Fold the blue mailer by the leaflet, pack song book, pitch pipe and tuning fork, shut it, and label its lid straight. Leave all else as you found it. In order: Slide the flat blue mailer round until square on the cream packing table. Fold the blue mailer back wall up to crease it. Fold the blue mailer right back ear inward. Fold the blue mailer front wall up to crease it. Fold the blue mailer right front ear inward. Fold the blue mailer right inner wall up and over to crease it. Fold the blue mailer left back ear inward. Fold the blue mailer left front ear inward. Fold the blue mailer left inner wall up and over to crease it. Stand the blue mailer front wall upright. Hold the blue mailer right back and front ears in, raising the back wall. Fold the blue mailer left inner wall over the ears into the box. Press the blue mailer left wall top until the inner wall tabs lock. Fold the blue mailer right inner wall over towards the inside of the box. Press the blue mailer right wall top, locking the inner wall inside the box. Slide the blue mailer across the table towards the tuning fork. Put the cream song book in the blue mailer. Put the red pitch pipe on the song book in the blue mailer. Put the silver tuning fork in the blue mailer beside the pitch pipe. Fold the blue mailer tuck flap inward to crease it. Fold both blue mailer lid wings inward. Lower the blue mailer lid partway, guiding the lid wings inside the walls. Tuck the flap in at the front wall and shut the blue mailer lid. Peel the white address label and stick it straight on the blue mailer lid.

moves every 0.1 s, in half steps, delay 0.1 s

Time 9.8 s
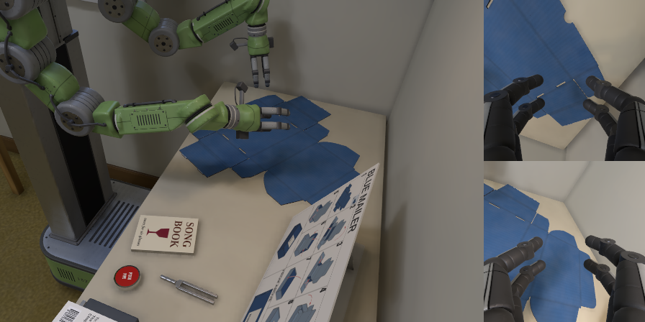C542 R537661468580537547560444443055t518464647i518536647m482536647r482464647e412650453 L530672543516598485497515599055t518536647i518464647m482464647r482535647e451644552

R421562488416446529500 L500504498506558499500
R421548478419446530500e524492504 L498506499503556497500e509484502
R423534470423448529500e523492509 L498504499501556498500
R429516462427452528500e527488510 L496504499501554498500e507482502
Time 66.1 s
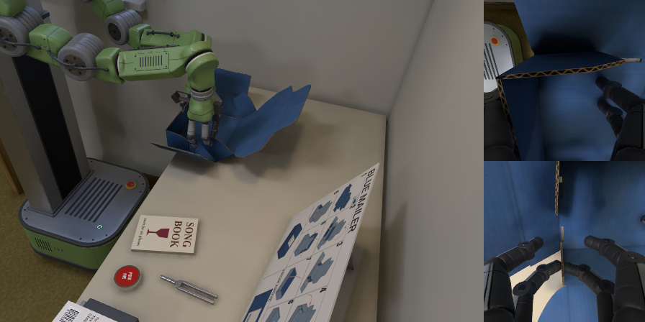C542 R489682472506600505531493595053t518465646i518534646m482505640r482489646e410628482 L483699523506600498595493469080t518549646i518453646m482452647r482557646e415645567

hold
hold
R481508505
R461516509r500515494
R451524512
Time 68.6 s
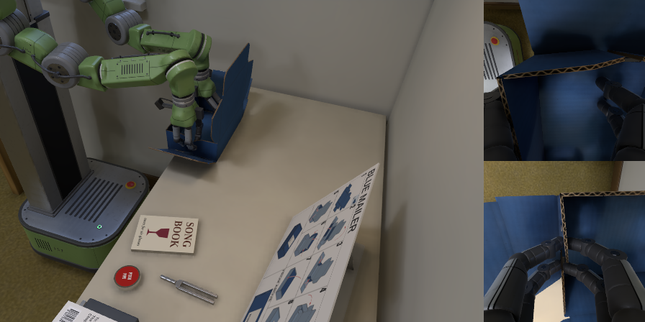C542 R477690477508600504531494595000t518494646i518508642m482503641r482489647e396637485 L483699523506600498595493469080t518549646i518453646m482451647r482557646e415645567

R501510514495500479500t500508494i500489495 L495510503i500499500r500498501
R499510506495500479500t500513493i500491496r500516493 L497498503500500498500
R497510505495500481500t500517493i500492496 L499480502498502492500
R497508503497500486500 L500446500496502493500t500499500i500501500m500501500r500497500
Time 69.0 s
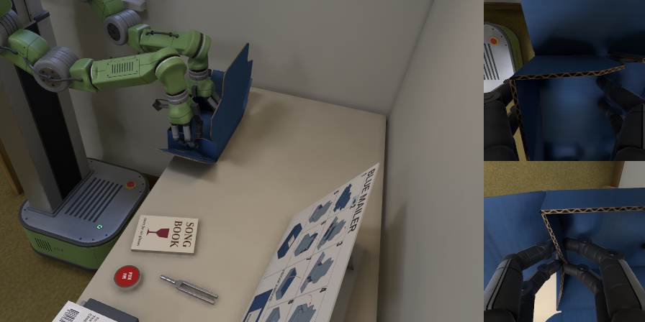C542 R478691480524597499531494595000t518491644i518505641m482504641r482489647e388641488 L483699523508600498595492469081t518549647i518452646m482451647r482556647e414645567

L498416500497500495500t500501500i500498500m500499500r500495500
R499508502 L499400506499500496500t500501500
L498402517499496494500
L497418546494482491500m500499500
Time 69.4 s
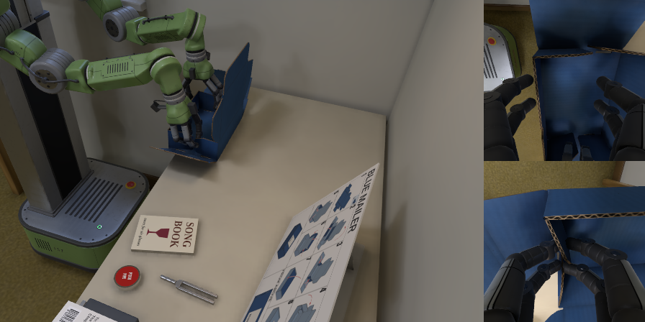C542 R478691480527596498530494595000t518495644i518508642m482504641r482489647e385643488 L483681524513599495594486468083t518550647i518451646m482451647r482551647e413642568

L494438576486466487500r500499500
Ri500487495 L492456595482458486500
L492466601482456486500
L493472605484456485500
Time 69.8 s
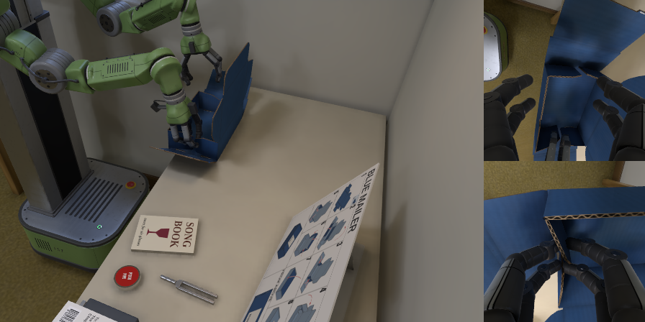C542 R478691480527596498530494595000t518495644i518508642m482504641r482489647e385643488 L482669539524597489597475493083t518550647i518451646m482451647r482550647e406641575

L492482603482454486500
L495510596469454489500
L495542590457454494500
L498564583455460492500
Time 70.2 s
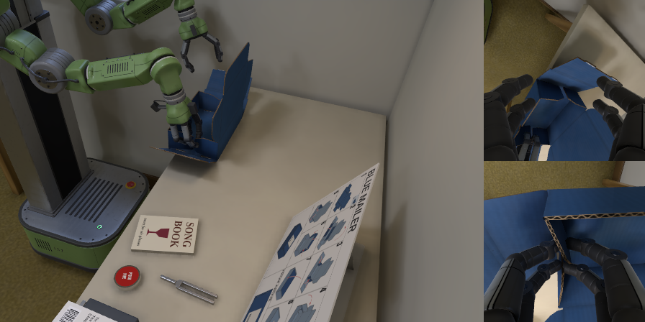C542 R478691480527596498530494595000t518495644i518508642m482504641r482489647e385643488 L482668560536591481591470530083t518550647i518451646m482451647r482550647e394644584

L501572572466468486500
L510572559497486470500
L514564548529502460500
L509538529531506468500
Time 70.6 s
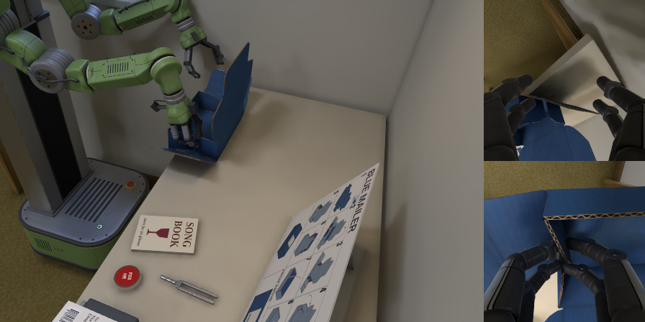C542 R478691480527596498530494595000t518495644i518508642m482504641r482489647e385643488 L484682574552582475580464549083t518550647i518451646m482450647r482550647e379650584

L502514510517504486500
hold
hold
L522506497505500497500t500497500i500503500m500502500r500498500
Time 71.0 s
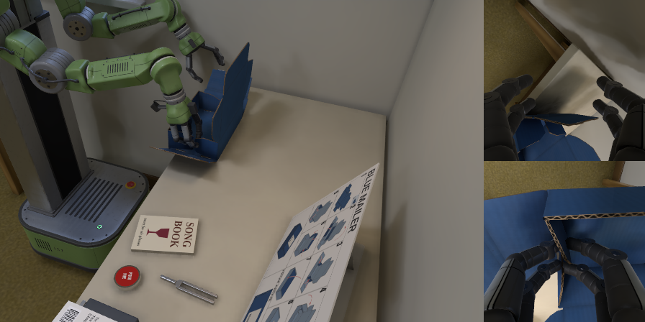C542 R478691480527596498530494595000t518495644i518508642m482504641r482489647e385643488 L485686576560578482576451542083t518550647i518450646m482450647r482550647e372651584

L544510493509498496500t500492500i500509500m500508500r500492500
L550500486500498500500t500488500i500512500m500512500r500488500
L542484479487498507500i500512500m500512500r500488500
L521464470470496520500t500494500i500505500m500510500r500489500
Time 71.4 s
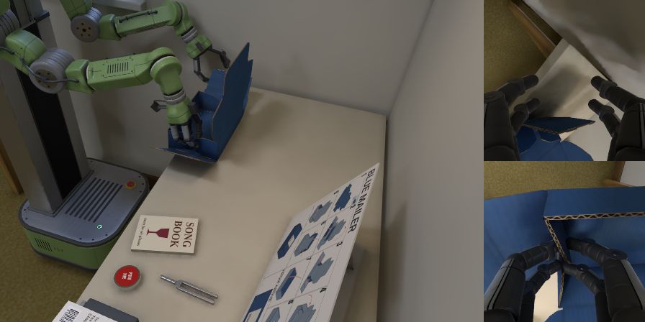C542 R478691480527596498530494595000t518495644i518508642m482504641r482489647e385643488 L492687575561578485575449542068t518542647i518458646m482457647r482544647e378652585

L503454462461492532500t500496500i500505500m500505500r500495500
L496456458461490544500t500496500i500504500m500503500r500496500
L497466455470488553500t500496499i500506499m500506499r500494499
L499476455475484558500t500489498i500516497m500517496r500483496e597464501
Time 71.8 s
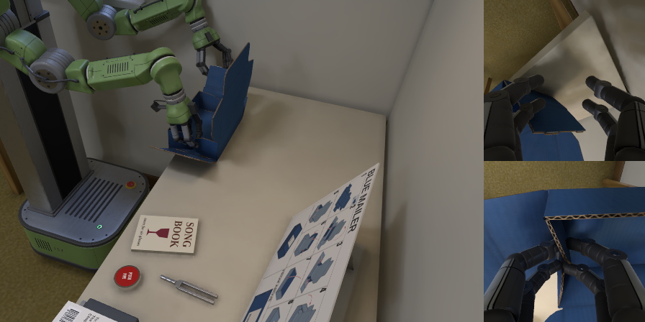C542 R478691480527596498530494595000t518495644i518508642m482504641r482489647e385643488 L494678566541585467581482556053t518535647i518466646m482466647r482534647e392650585

Re498508500 L499482455479480557500t500483496i500525494m500525493r500475493e592460498
L502486456483474556500t500502501i500496501m500495501r500505501e583460494
Re498506500 L502490456487470555500m500484504e574456492
L506492455490466552500m500478504
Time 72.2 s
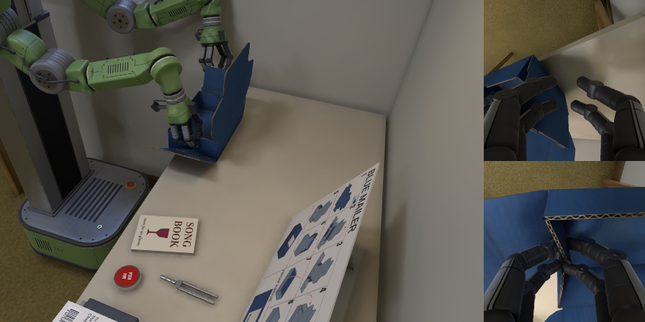C542 R478691480527596498530494595000t518495644i518508642m482504641r482489647e385643488 L493675556512591459570522569033t518527645i518478645m482478645r482522645e410642584

L508496455490464552500m500486501
L509496454492462551500m500491500
L509496453493464547500m500495500
L500502449503476528500m500499500
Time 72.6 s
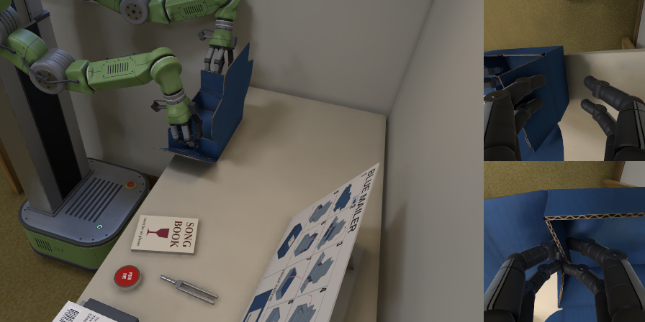C542 R478691480527596498530494595000t518495644i518508642m482504641r482489647e385643488 L494674548492589455542544580049t518533647i518468646m482461647r482532646e424633582

L489508445515490504500m500501500
L480516445534498490500m500502500
L481522449550500484500m500502500
L483530455559500481500
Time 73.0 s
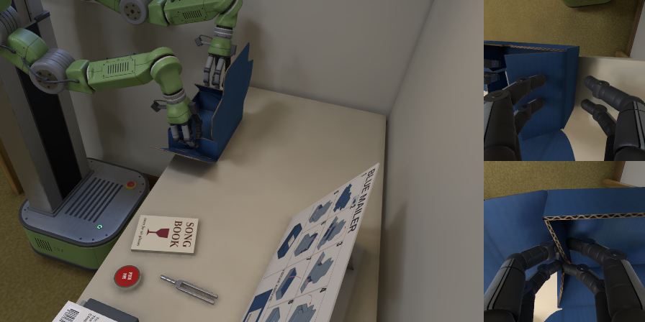C542 R478691480527596497530494595000t518495644i518508642m482504641r482489647e385643488 L492676536490594468529534590049t518533647i518467646m482464646r482532646e425630577

L487530464557500482500m500501501
L493518479536500489500
L497510495516502496500i500497501
Lm500500501
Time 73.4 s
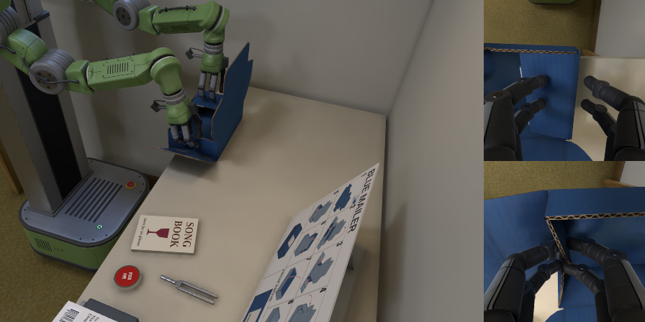C542 R478691480527596498530494595000t518495644i518509642m482504641r482489647e385643488 L491680531500600499531501595048t518533647i518469646m482466647r482533646e423631567

Li500497501
hold
L499506502t500498500i500500501m500502500r500499500
L499520502496500493500t500495500i500505500m500506499r500495500
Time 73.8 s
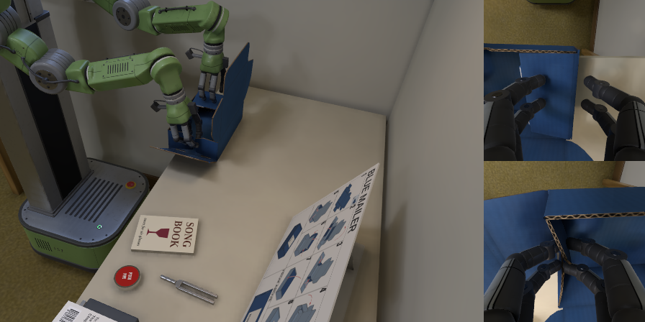C542 R478691480527596498530494595000t518495644i518509642m482504641r482489647e385643488 L491681531500600499531501595050t518533647i518467647m482466647r482533646e423631567

L499536502490500484500t500495500
L498548507484502475500t500495500i500505500m500506500r500495500
L498548511480504470500t500495500i500505500m500505500r500495500
L497544515480504470500t500495500i500499500m500505500r500495500
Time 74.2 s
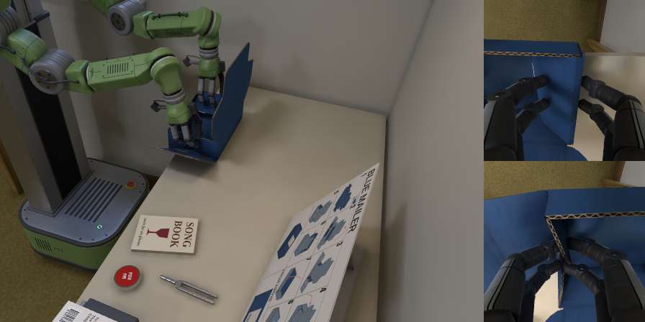C542 R478691480527596498530494595000t518495644i518509642m482504641r482489647e385643488 L491687531512599490532506594039t518527647i518471646m482472647r482527646e417637570

L498536517483502471500t500495500i500499500m500505500r500495500
L500526516487502479500t500495500m500505500r500495500
L501516514490502486500t500495500i500500501m500501500r500495500
L501510512494502491500t500495500i500500501m500499500r500495500
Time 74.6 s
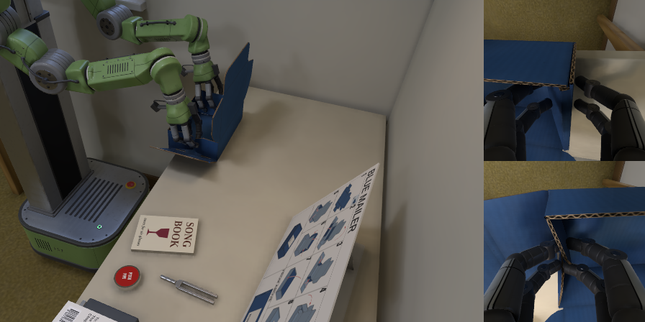C542 R478691480527596498530494595000t518495644i518509642m482504641r482489647e385643488 L491693533527594478535512593034t518520647i518470647m482476647r482521646e405645577

L501510512496502493500t500495500i500501500r500495500
Lt500495500i500501499m500501500r500495500
L499506506500500498500t500495500m500501500r500495500
Lt500495500r500495500
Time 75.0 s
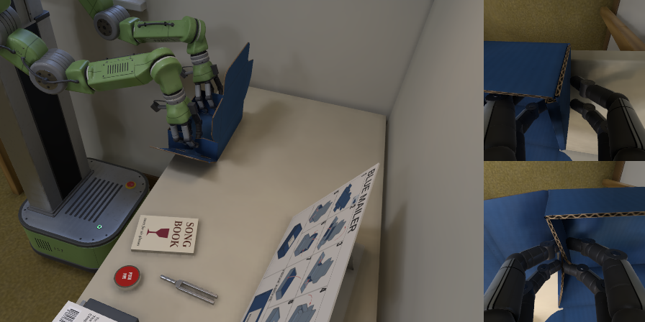C542 R478691480527596498530494595000t518495644i518509642m482504641r482489647e385643488 L492694534531592475537513592029t518514647i518469647m482474647r482516647e402647579

Lt500499500r500495500
Lt500501500i500501500r500495500
Lt500496498i500505499m500506498r500496498
Lt500481491i500526492m500527490r500476487
